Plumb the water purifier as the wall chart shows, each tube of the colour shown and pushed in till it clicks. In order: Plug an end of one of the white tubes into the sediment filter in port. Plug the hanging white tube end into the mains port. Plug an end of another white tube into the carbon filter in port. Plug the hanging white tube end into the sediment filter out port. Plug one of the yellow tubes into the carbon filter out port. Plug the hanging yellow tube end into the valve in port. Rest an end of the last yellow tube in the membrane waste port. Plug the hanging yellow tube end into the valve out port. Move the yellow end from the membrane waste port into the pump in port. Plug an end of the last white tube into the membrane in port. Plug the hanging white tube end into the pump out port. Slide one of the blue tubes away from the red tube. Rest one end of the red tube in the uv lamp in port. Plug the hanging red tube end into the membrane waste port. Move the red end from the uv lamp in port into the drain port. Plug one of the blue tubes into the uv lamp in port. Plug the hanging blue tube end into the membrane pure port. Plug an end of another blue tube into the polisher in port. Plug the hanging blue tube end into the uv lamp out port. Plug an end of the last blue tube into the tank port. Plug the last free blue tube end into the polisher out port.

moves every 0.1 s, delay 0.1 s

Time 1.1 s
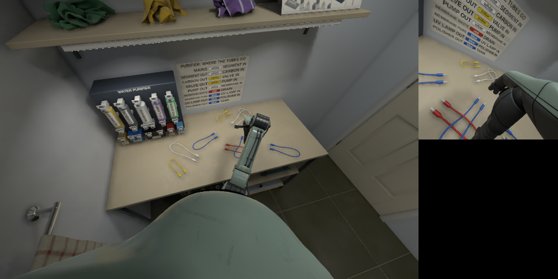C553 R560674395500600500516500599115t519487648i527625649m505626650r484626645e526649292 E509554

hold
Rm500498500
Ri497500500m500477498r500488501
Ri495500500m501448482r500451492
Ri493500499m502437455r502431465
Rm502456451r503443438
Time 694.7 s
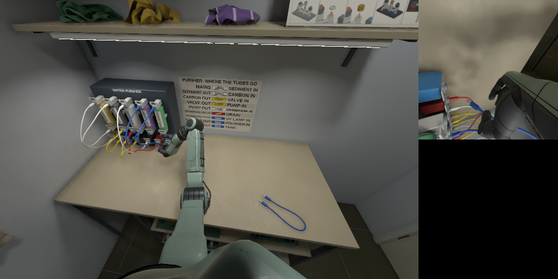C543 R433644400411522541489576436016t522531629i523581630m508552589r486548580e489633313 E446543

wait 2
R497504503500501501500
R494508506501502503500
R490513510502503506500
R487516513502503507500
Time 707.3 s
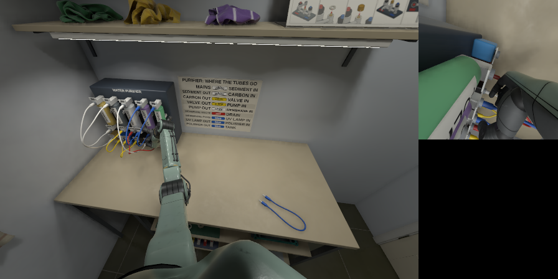C543 R403649424412515545512599490041t518515642i519598643m508552589r486548580e470626316 E446543

R511499496500500499500
R523499491501499497500
R534501485502497495500
R544505480504495493500
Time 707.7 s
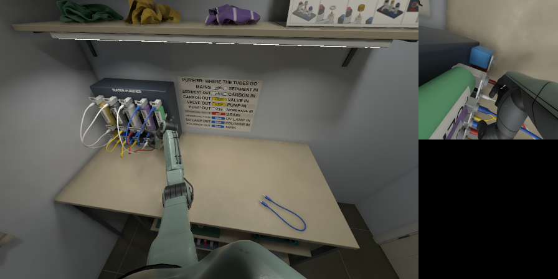C543 R411649421412517545515598491041t519515642i519598643m508552589r486548580e473629314 E446543

R550507476505494490500
R552509474505493489500
R553509473505493488500
R553509473504493488500
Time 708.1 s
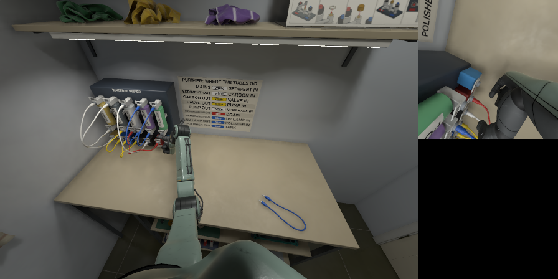C543 R435653408412530538533595502041t519515642i519598643m508552589r486548580e484642304 E446543

R553508473504493488500
R553508472505493488500
R552508471505493488500
R552508471505493488500
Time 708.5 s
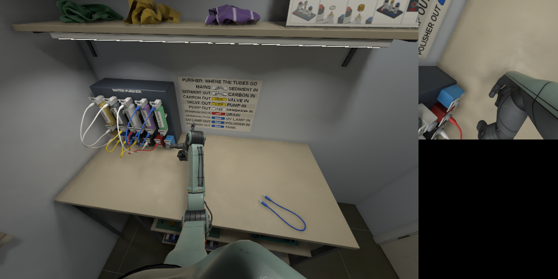C543 R456657397415541532547588511041t519515642i519598643m508552589r486548580e490647297 E446543

R552508471504493488500
R552507471504493488500
R552507471505493488500
R552507470505493488500
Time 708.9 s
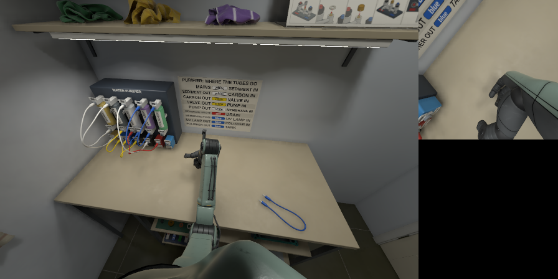C543 R479660384420554527560577522041t519515642i519598643m508552589r486548580e497653287 E446543

R551506470504494488500
R551506470504494488500
R552506470504494488500
R551506469504494487500
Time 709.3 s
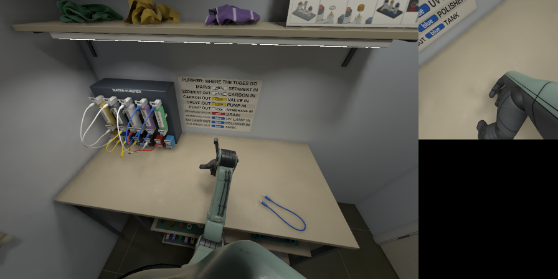C543 R502663371429566524570563533041t519515642i519598643m508552589r486548580e502658277 E446543

R551506469504493487500
R551505469503493487500
R551505469503494487500
R551505468504494487500
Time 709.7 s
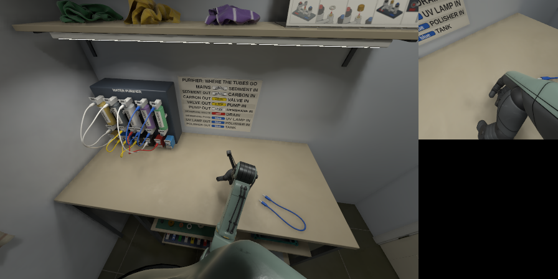C543 R528667355442578522577545545041t519515642i519598643m508552589r486548580e506662264 E446543

R550505468504494487500
R550504468504494487500
R550504467503494486500
R550505467503495486500
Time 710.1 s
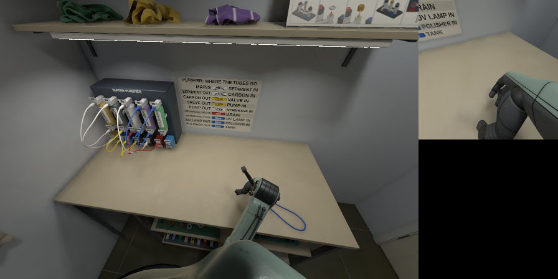C543 R551669340456587522579527555041t519515642i519598643m508552589r486548580e508663256 E446543

R549504468504495486500
R547504468503495487500
R543504470503495488500
R532503478502496490500
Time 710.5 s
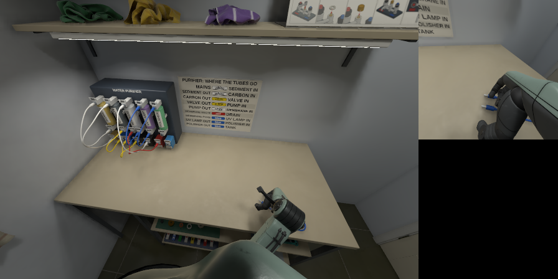C543 R570671328469592524578510561041t519515642i519598643m508552589r486548580e508664251 E446543

R520502486501498494500
R509501494500499497500
R502500498
hold
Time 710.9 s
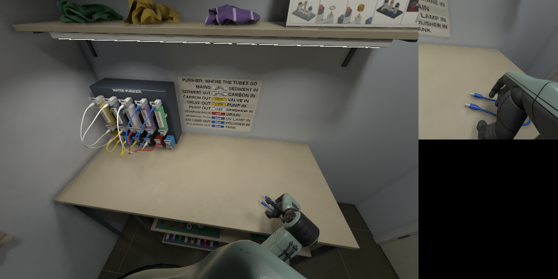C543 R577671322476594524577503564041t519515642i519598643m508552589r486548580e509664248 E446543

hold
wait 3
R496503502502499501500
R492508504505496503500
R488513505507493504500
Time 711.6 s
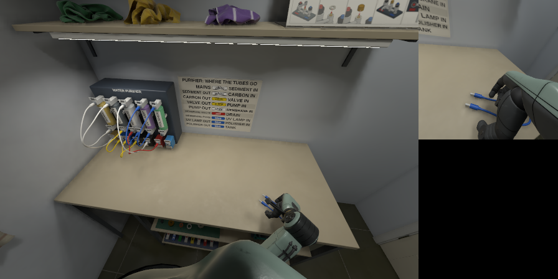C543 R577672323475594525576503565041t519515642i519598643m508552589r486548580e508664248 E446543

R486516505508492505500
R489517504506494504500
R494516503504497502500
R498512501
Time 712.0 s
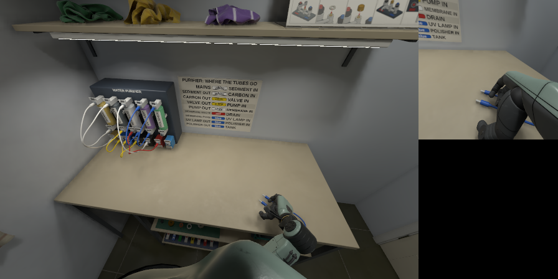C543 R571678325466589531569501572041t519515642i519598643m508552589r486548580e504665245 E446543

R499508500
R500503500
hold
hold
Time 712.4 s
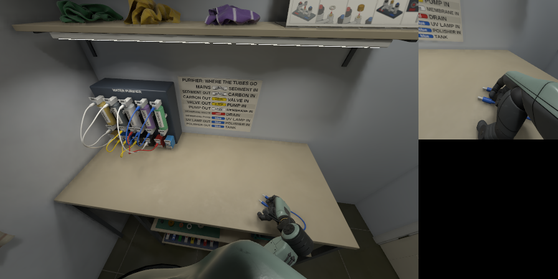C543 R571682326466588532568500573041t520515642i519598643m508552589r486548580e503665244 E446543

R500503501500498500500t501504494i501496494
R500505501500496500500t501505492i501495492
R499505501500495500500t501505492i502496492
R499504502500496500500t501504492i501496492
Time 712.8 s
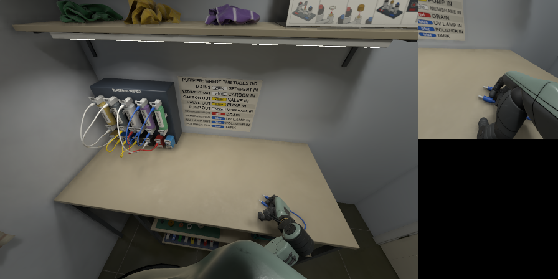C543 R570683326464588531565500576034t520519635i521593636m508552589r486548580e503665244 E446543

R499504502500496500500t501504495i501496495
R499505501500495500500t501504497i501495498
R500503501500496500500t501503499i501495500
R500502500i501495500
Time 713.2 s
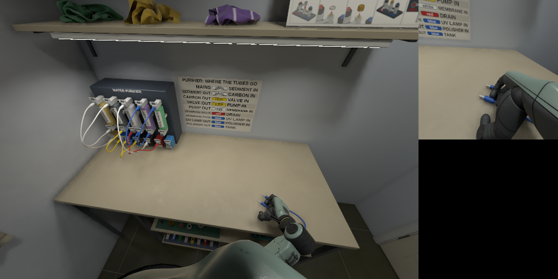C543 R570685327462588528560500580026t522524629i522587631m508552589r486548580e505665245 E446543

Rt500502500i500495500
R500500500t500504500i500495500
R500500500t500505500i500495500
Ri500495500
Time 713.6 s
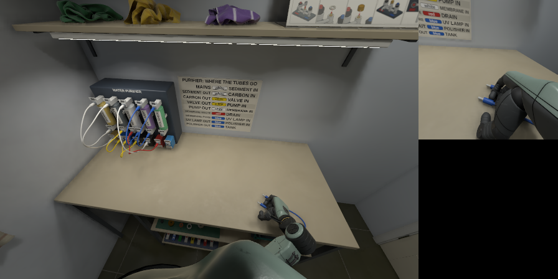C543 R570685327462588528559500580020t522528629i523581631m508552589r486548580e506665245 E446543

R500501500t500503500i501495500
Rt500503500i501495500
R500502500t500504500i501495500
R500503500t500504500i501495500
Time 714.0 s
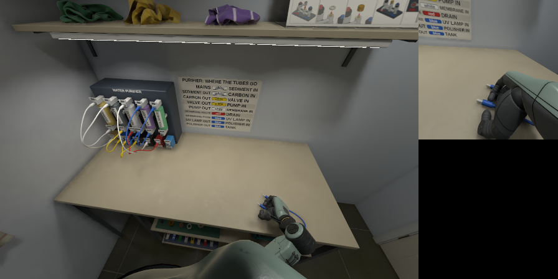C543 R570686327462588528559500580012t523532629i524574631m508552589r486548580e506665245 E446543

Rt499504500i500495500
Rt499504500i500495500
Rt499504500i500495500
Rt499504500i500495500
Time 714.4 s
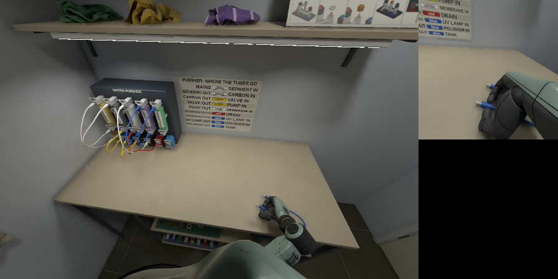C543 R570686327462588528559500580005t523536628i524568631m508552589r486548580e506665245 E446543

Rt499501500i500499500
Rt500504499i501496498m500500499r500500499
Rt500508496i502492495m500500496r500500496
Rt500512495i502488493
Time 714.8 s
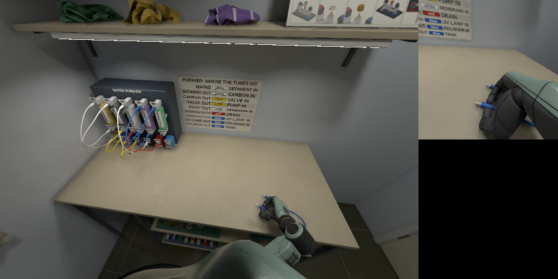C543 R570686327462588528559500580002t523538628i525566630m508552589r486548579e506665245 E446543

Rm500500496r500500496
Rt500513495i502488494m500500496r500500497
Rt501513495m500500496r500500497
Rm500500496r500501497
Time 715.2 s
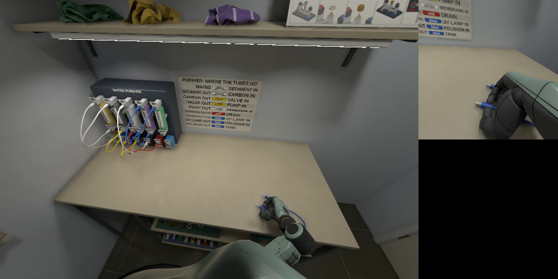C543 R570686327462588528559500580001t523539628i525565630m508552583r486548574e506665245 E446543

Rm500500496r500501497
hold
Rm500501497r500501497
hold
